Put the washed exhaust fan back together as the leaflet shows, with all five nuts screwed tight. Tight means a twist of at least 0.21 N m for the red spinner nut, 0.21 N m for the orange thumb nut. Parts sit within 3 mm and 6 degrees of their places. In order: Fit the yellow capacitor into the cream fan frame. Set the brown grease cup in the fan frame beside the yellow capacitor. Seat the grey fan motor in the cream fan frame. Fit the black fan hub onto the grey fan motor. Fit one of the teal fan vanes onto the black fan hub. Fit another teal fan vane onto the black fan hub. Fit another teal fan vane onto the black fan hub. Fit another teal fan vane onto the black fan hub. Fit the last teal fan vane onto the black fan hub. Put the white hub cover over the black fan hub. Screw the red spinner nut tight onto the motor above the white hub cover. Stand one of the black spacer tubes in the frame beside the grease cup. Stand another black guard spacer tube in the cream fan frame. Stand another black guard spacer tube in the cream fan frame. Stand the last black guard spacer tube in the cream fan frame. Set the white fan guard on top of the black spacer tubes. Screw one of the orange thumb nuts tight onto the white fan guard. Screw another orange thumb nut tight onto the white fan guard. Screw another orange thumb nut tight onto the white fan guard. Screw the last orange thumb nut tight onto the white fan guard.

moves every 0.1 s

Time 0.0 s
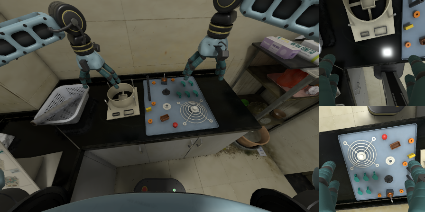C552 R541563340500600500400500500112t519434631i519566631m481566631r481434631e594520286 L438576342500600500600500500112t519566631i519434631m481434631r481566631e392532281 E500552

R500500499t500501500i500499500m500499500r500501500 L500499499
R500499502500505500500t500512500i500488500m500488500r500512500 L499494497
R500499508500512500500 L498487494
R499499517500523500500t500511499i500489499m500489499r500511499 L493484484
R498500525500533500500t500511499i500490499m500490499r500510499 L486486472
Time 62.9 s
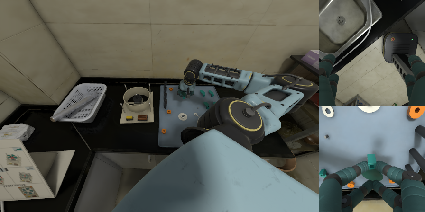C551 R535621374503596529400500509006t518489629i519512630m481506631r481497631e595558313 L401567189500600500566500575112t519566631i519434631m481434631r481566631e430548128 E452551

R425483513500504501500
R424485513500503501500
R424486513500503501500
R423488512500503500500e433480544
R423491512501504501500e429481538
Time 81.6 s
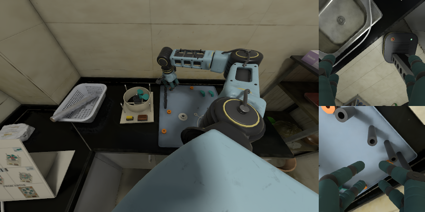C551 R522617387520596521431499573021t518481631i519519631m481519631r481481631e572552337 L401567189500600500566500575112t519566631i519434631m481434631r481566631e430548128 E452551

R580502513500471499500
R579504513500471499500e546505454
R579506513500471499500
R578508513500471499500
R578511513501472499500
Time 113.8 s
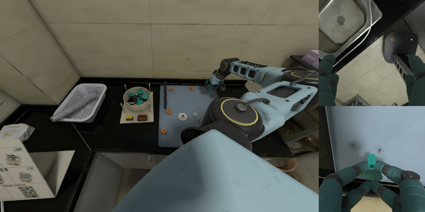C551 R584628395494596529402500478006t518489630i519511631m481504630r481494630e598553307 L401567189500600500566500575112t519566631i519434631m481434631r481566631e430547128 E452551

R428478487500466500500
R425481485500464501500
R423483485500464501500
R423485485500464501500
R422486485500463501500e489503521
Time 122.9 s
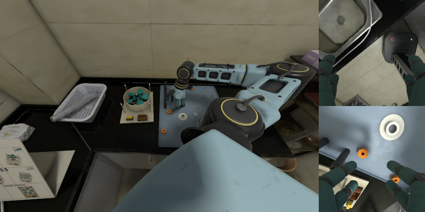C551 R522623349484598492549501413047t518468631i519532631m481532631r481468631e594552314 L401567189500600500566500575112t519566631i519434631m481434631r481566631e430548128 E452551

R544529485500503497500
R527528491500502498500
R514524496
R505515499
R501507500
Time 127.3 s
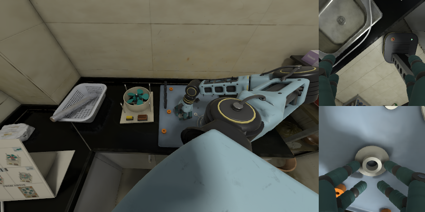C551 R534642345487599493546500411037t519474631i519527631m481515628r481484629e596551311 L401567189500600500566500575112t519566631i519434631m481434631r481566631e430548128 E452551

R487464505500501500500t500508499i500488498m500499500r500501500
R474458510t500506499i500490498m500502501r500498501
R461456515500501500500t500507498i500488497m500501500r500499500
R449458520500502500500t500508498i500487497m500499500r500501500
R442462523i500486496m500498499r500502499
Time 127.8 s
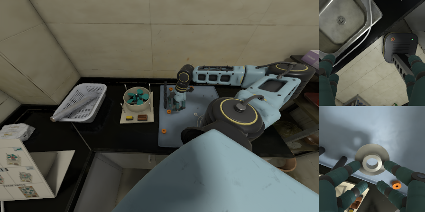C551 R519624351487599494544500410036t519475631i519527631m481515629r481485628e593552317 L401567189500600500566500575112t519566631i519434631m481434631r481566631e430548128 E452551

R438467524500502500500
R436471524500502500500t500507498i500487497m500500499r500499500
R434475525500503501500t500506498i500489497m500502500
R433479525500503501500t500505499i500490498m500504501r500496501
R432482526501503501500t500506499i500489497m500502501r500498501e439495535 Le500500501
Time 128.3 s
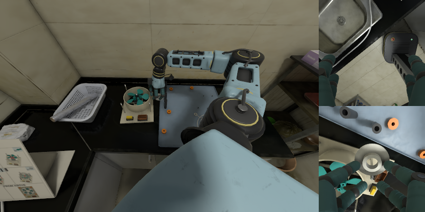C551 R491613362487599493541499409036t519474631i519526631m481516628r481484629e572552337 L401567189500600500566500575112t519566631i519434631m481434631r481566631e430548128 E452551

R432486525t500507498i500488497m500499500r500501500e436494530
R434490526501503501500t500509498i500486496m500497499r500503499e434492523
R436496525
R444503522501503501500
R456513517
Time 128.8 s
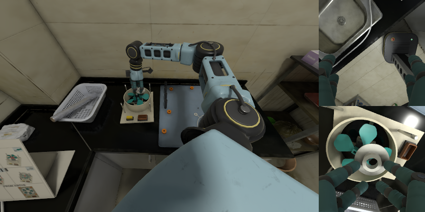C551 R463611373487599493537498407036t519474631i519526631m481514628r481486628e543550347 L401567189500600500566500575112t519566631i519434631m481434631r481566631e431548127 E452551

R471519511
R486521506
R496518503
R501511501
Rt500507499i500488497m500502501r500498501
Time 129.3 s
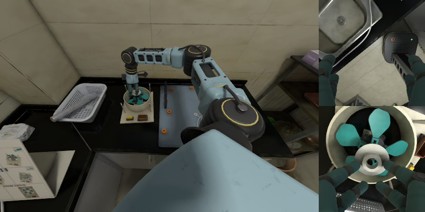C551 R457618375486599494537499407036t519474631i519526631m481514628r481486628e534553347 L401567188500600500566500575112t519566631i519434631m481434631r481566631e431548127 E452551

Rt500504499i500493498m500506502r500494502
Rt500503499i500494498m500507502r500493502
hold
Ri500494499
hold
R502499499
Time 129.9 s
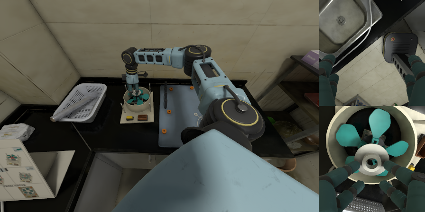C551 R457618375486599494537500407036t519474631i519526631m481521630r481479630e535553347 L401567189500600500566500575112t519566631i519434631m481434631r481566631e431548127 E452551

hold
hold
hold
R500497499502500495500
R498496499504500491500
R498499499
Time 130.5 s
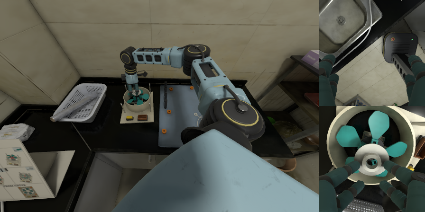C551 R458618375491599496537500407036t519474631i519526631m481521630r481479630e533553347 L401567189500600500566500575112t519566631i519434631m481434631r481566631e430548127 E452551

R499503499502500496500
R500504499
hold
hold
hold
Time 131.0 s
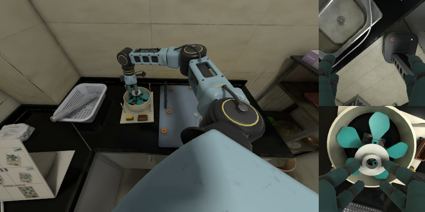C551 R457619375494600498537500407036t519474631i519526631m481521630r481479630e531553347 L401567189500600500566500575112t519566631i519434631m481434631r481566631e431548127 E452551

hold
R501503499
R501508499
R502512499
R501512500
R501510500
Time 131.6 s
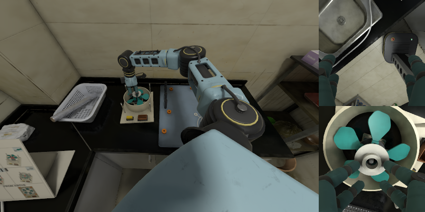C551 R457622375494600498537500407036t519474631i519526631m481521630r481479630e530554347 L401567189500600500566500575112t519566631i519434631m481434631r481566631e431548127 E452551

R501506500
R501504499
R501504499
hold
hold
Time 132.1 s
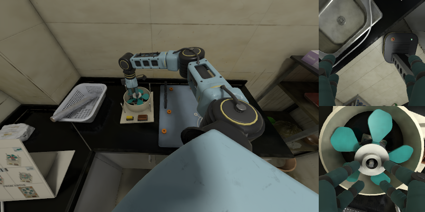C551 R457625375494600498537500407036t519474631i519526631m481521630r481479630e530555347 L401567189500600500566500575112t519566631i519434631m481434631r481566631e431548127 E452551

hold
hold
R501502500
R501505500
hold
hold
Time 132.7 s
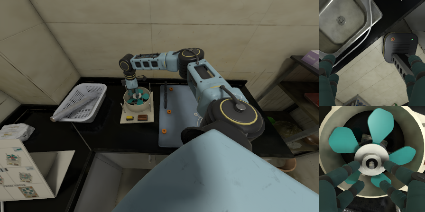C551 R457626375494600498537500407036t519474631i519526631m481521630r481479630e530556347 L401567189500600500566500575112t519566631i519434631m481434631r481566631e431548127 E452551

hold
R501500499
hold
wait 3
Ri500495499m500501500r500499500
Rt499500500i500499500m500504501r500495501
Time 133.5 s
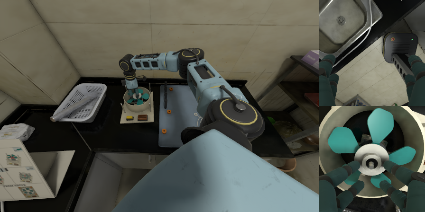C551 R457626375494600498537500407036t519474631i519526631m481521630r481479630e530556347 L401567189500600500566500575112t519566631i519434631m481434631r481566631e431548128 E452551

Rt500497500i500503500m500508501r500492501
Rt500496500i500504500m500509501r500491501
Rt500496501i500505500
Ri500504500
R501495500t500499500i500502500
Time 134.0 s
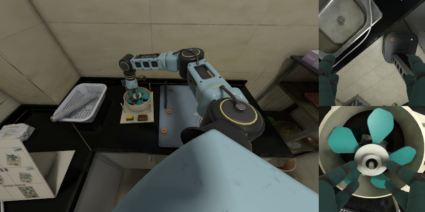C551 R457626375494600498537500407045t518469631i519531631m481530631r481470631e530556347 L401567189500600500566500575112t519566631i519434631m481434631r481566631e431548127 E452551

R501486500
R505481500500503500500
R512481502500507500500e509490502
R522487504500512499500
R532493507500518499500
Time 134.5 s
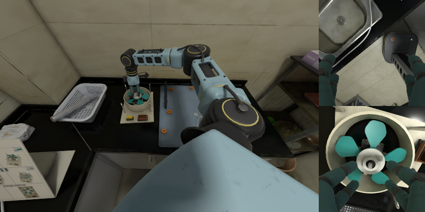C551 R462620376494600499528500404045t519470631i519531631m481530631r481469631e534553348 L401567189500600500566500575112t519566631i519434631m481434631r481566631e431548128 E452551

R536497508500520499500
R532499507500518499500
R523500505500512499500
R512500502
hold
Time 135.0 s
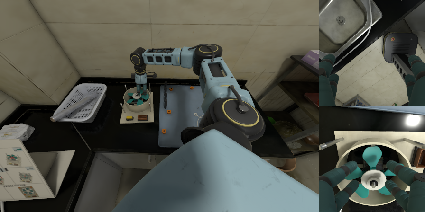C551 R472620378495600500507500400045t519470631i519531631m481530631r481469631e544552347 L401567189500600500566500575112t519566631i519434631m481434631r481566631e430548127 E452551

hold
hold
hold
R501497500 L501498499
R501492500e499491500 L501493499e499493501
R501484499e499483500 L501485499e499485500
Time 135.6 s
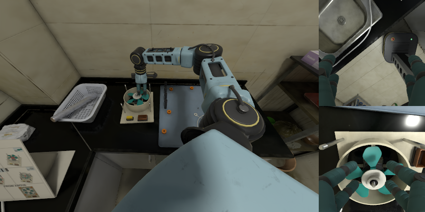C551 R472619378496600500508500400045t519470631i519531631m481530631r481469631e544553347 L401567188500600500566500575112t519566631i519434631m481434631r481566631e430548127 E452551

R501476499e499475500 L501476500e499476500
R501469499e499472500 L501469500e497471501
R501466500e499470500 L501466500e497470501
R500468500e499472500 L501468499e498471501
R500473499e499474500 L501473499e499474501
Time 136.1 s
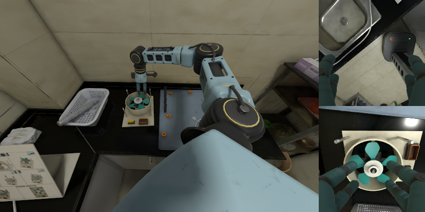C551 R472618378495600500508500400045t519469631i519531631m481530631r481469631e544551347 L401566189500600500566500575112t519566631i519434631m481434631r481566631e430547128 E452551

R501477499e499478500 L501477499e499477500
R501476499e499476500 L501476499e499476500
R501474500e499474500 L501474499e499474500
R501473500e499473500 L501474499e500473500
R501478499e499475500 L501478499e502474499
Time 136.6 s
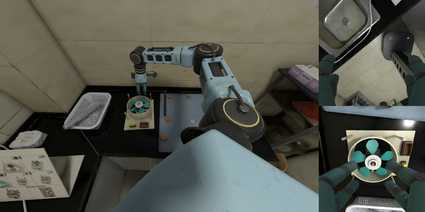C551 R472618378496600500508500400045t519469631i519531631m481530631r481469631e544552347 L401566188500600500566500575112t519566631i519434631m481434631r481566631e430547128 E452551

R501485499e499481501 L501485500e502480499
Le501490499
hold
hold
hold
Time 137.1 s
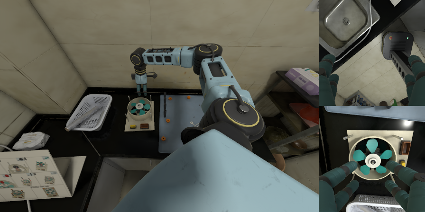C551 R472620378496600500508500400045t519470631i519531631m481530631r481469631e544552347 L401567189500600500566500575112t519566631i519434631m481434631r481566631e430548127 E452551

B503503498
B510513493
B520525485
B528534479
B532539477
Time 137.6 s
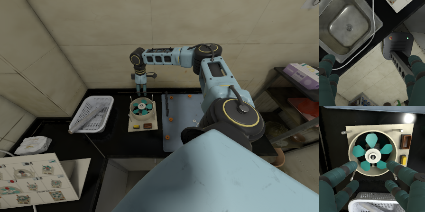C551 R471620378495600500508500400045t519470631i519531631m481530631r481469631e541552347 L400567188500600500566500575112t519566631i519434631m481434631r481566631e428548127 E452551

B531538478
B526532481
B517520487
hold
hold
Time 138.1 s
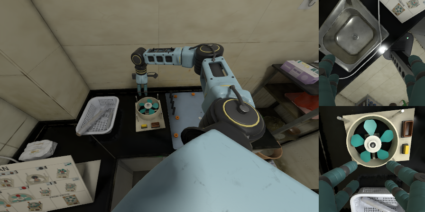C551 R474620378496600500508500400045t519470631i519531631m481530631r481469631e547552347 L402568189501600500566499575112t519566631i519434631m481434631r481566631e433548128 E452551

hold
L500500499
hold
hold
hold
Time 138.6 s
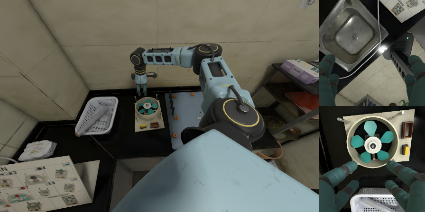C551 R473620378496600500508500400045t519470631i519531631m481530631r481469631e544552347 L401568189500600500566500575112t519566631i519434631m481434631r481566631e431548128 E452551

hold
hold
hold
hold
hold
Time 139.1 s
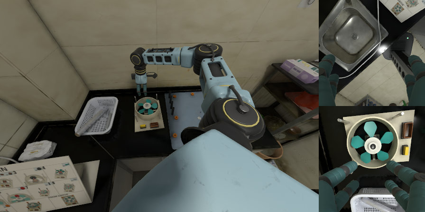C551 R472620378496600500508500400045t519469631i519531631m481530631r481469631e544552347 L401567189500600500566500575112t519566631i519434631m481434631r481566631e430548127 E452551

R506494496500502500500t500502500i500498500m500498500r500502500
R514489491500504500500i500496500m500496500r500504500
R527490483500507500500t500506499i500490498m500491498r500510498
R540496475500511499500t500502500i500498500m500498500r500502500
R551505467499515499500t500505499i500493499m500494499r500507499
